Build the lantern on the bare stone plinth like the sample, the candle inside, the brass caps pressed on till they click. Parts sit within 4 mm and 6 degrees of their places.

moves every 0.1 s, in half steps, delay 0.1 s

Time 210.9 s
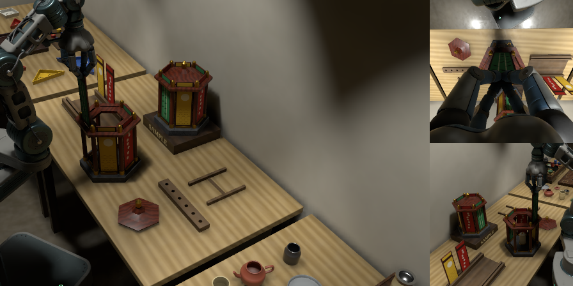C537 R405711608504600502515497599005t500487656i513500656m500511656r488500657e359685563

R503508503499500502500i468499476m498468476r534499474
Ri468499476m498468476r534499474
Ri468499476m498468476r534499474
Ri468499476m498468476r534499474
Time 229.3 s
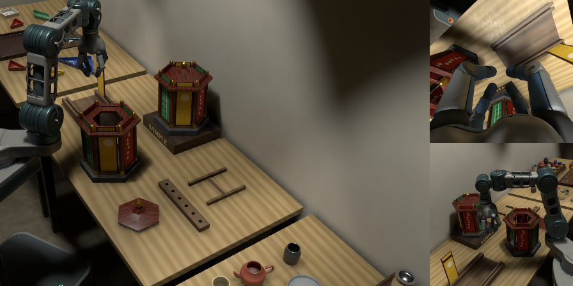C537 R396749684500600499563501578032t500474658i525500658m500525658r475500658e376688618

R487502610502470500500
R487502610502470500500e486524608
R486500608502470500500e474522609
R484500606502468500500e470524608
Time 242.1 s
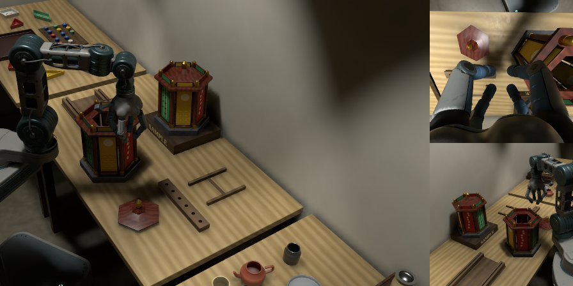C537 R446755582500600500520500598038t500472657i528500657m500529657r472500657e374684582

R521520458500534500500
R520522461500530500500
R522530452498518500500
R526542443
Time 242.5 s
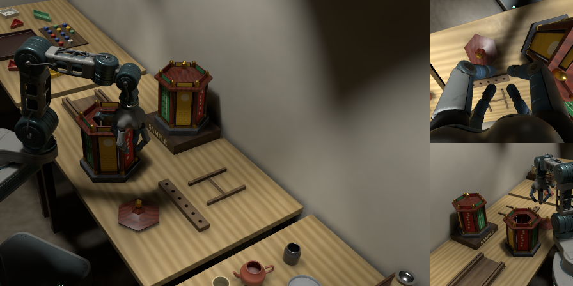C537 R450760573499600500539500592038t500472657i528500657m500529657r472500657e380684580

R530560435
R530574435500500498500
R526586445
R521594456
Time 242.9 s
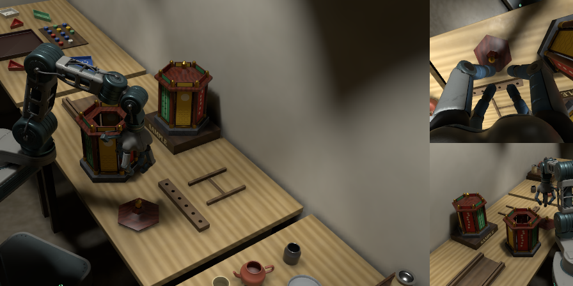C537 R456775559499600500540500592038t500472657i528500657m500529657r472500657e390687574

R514596470
R508592482
R502572491
R501546498
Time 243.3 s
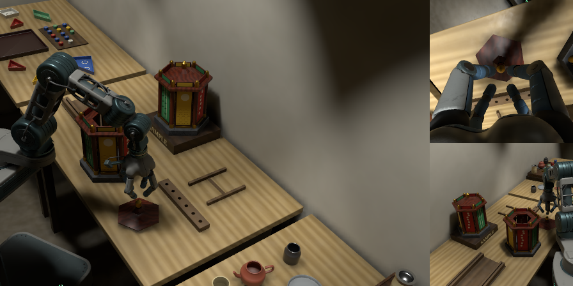C537 R458794555499600500540500592038t500472657i528500657m500529657r472500657e399691570

R500520500
hold
hold
hold
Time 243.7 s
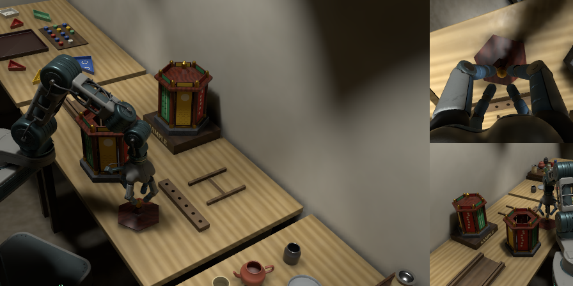C537 R458797555500600500540500592038t500472657i528500657m500529657r472500657e400692569

hold
R498518500
R498536500t500504500i496500500m500496500r504500500
R500544500
R500540500t500504500i496500500m500496500
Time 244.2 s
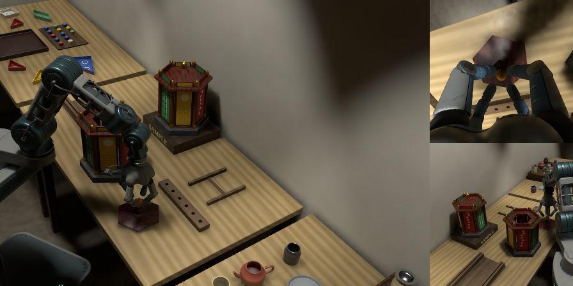C537 R458802555500600500540500592034t500474657i527500657m500527657r473500657e403693569

R498524500t500504500i496500500m500496500r504500500
Rt500504500i496500500m500496500r504500500
R500500500t500504500i496500500m500496500r504500500
Rt500504500i496500500m500496500r504500500
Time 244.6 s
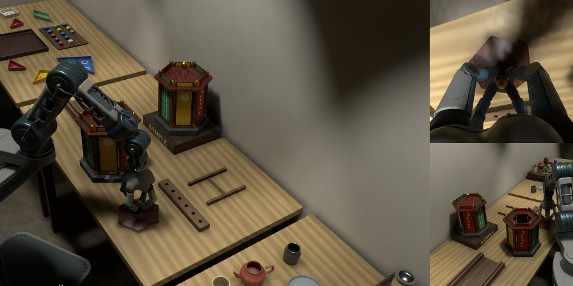C537 R458806555500600500540500592025t500479657i522500657m500523657r478500657e404694568

Rt500504500i496500500m500496500r504500500
Rt500502500i496500500m500496500r504500500
Rt500499500i501500500m500501500r504500500
R500492500t500509496i488500494m500487494r512500494
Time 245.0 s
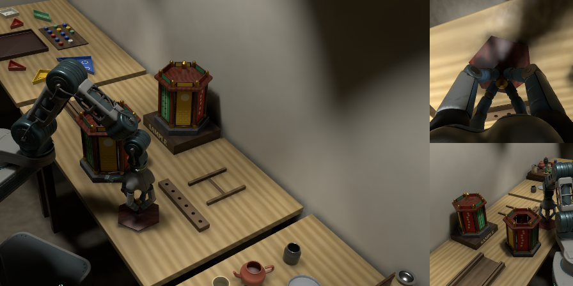C537 R458806555500600500540500592020t500481658i520500658m500520658r481500658e404694568

R500480500t500518490i474500485m500474485r524500485
R498454500t500521488i469500480m500470481r529500481
R499426502t500521487i468500479m500469479r529500480
R497404507t500521487i467500478m500468478r531500479
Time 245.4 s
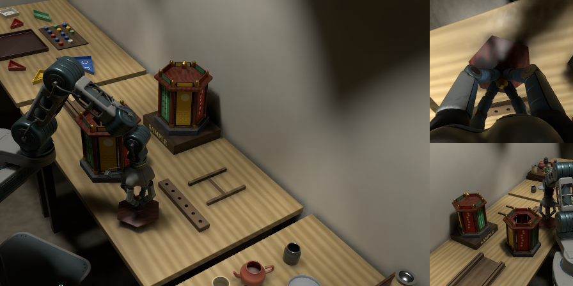C537 R458797555500600500540500592015t500484656i518500657m500518657r484500656e399692570

R494394510t500522487i466500477m500467477r531500478
R489392515
R489394521
R486396530e458486512
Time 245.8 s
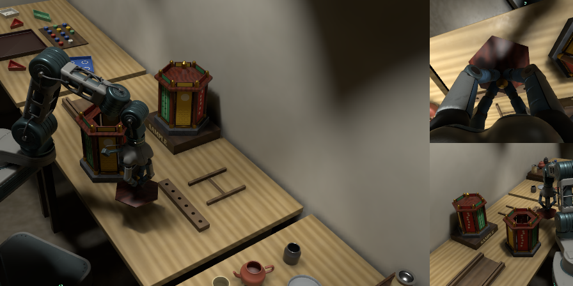C537 R456775558501600500540500592015t500484656i518500657m500518657r484500656e389687574

R481400535
R477404540
R473408550
R469414559500492502500
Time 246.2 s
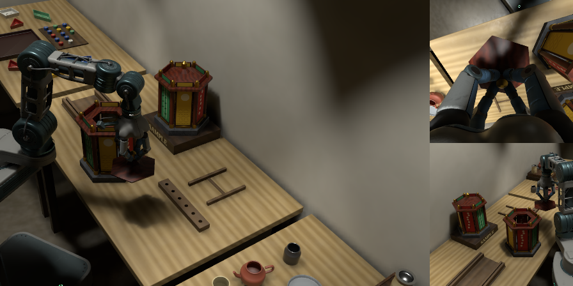C537 R451754566501600500540500592015t500484656i518500657m500518657r484500656e380685578

R463420562500482502500
R461426569500474502500
R458434576500472502500
R455442580500472500500
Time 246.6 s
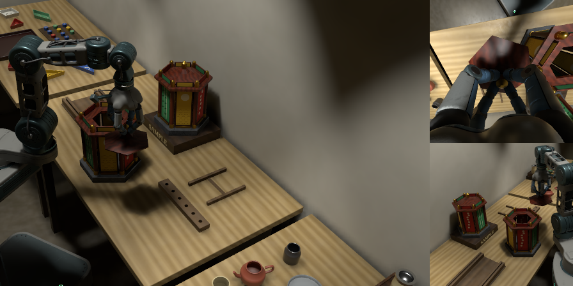C537 R443739581500600500525500597015t500484656i518500657m500518657r484500656e372684582

R454450585500474500500
R453458589500474502500
R451464591500476502500
R449474588500476502500
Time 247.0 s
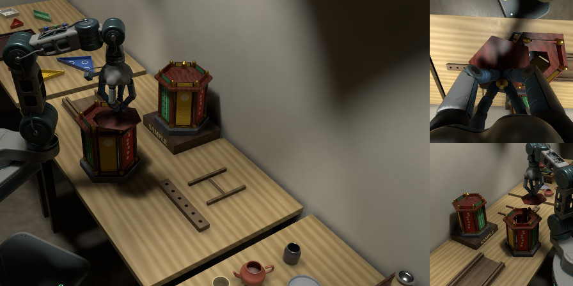C537 R434729599500600500506500600015t500484656i518500657m500518657r484500656e365684587

R450482586500474502500
R458496576502476500500
R467510561502484500500
R474532545500490502500
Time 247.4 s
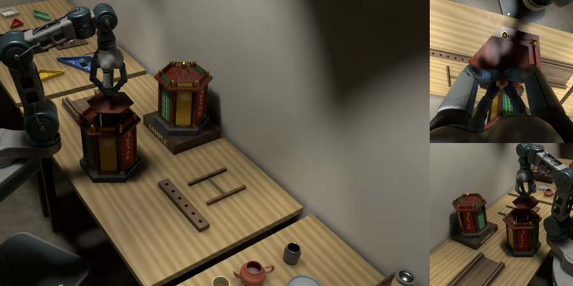C537 R425728615501600500491500600015t500484656i518500657m500518657r484500656e360685589

R480556538500496502500
R486564528
R493550512
R497528503
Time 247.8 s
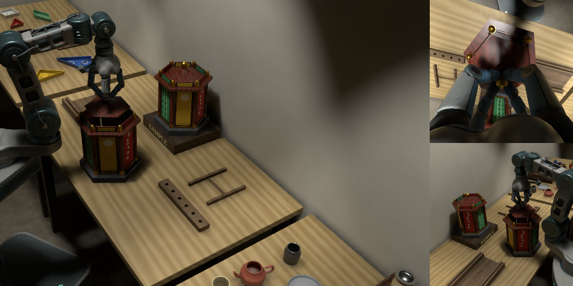C537 R421740621500600500489500599015t500484656i518500657m500518657r484500656e358685589

R500510500
hold
Rt500521487i466500476m501467477
R500498498m501467477
Rm501467477
Rm501467477
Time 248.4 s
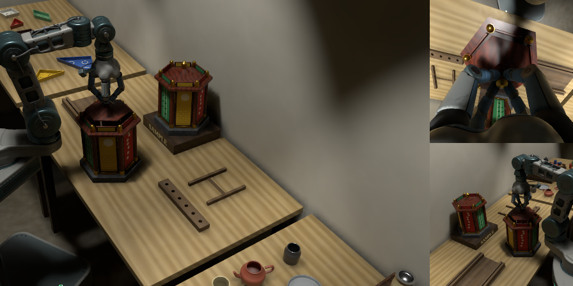C537 R421742621500600500489500599015t500484656i518500657m500518657r484500656e357685589

R500504500500498500500m502467477
R500512500500496500500m502467477
R500518500m502467477
R500520500t500521488m502467477
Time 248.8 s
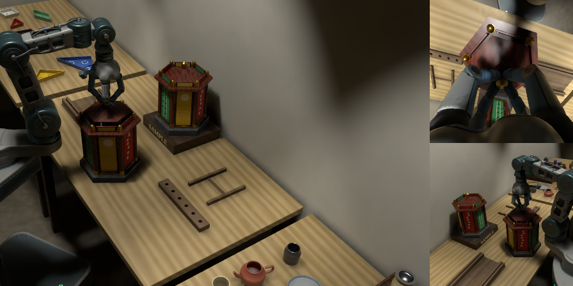C537 R421744621500600500487500599015t500484656i518500657m500518657r484500656e357685589

R500522500500498500500m502467477
R500522500m502467477
R498520500m502467477
R500516500m502467477
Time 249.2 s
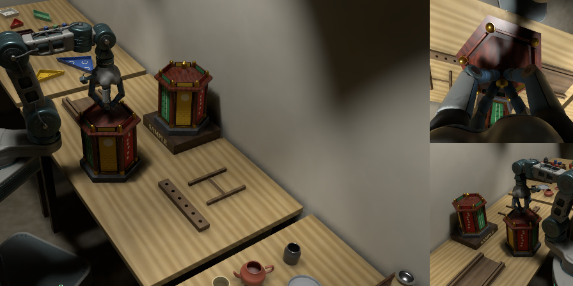C537 R421749621500600500486500599015t500484656i518500657m500518657r484500656e357685588

R500510500m502467477
R500504500m502467477
Rm502467477
Rm502467477
R500500500m502467477
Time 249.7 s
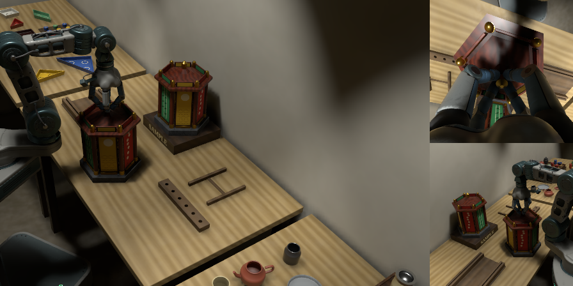C537 R421751621500600500486500599017t500483657i518500657m500518657r483500657e357685588

Rt500516491i473500483m502474484r525500484
Rt500506497i490500495m501491495r509500495
Rt500499500i501500500m500501500r499500500
Rt500497500i503500500m500503500r497500500
Rt500495500i505500500m500505500r495500500
Rt500490500i509500500m500510500r490500500
Rm500508500
hold
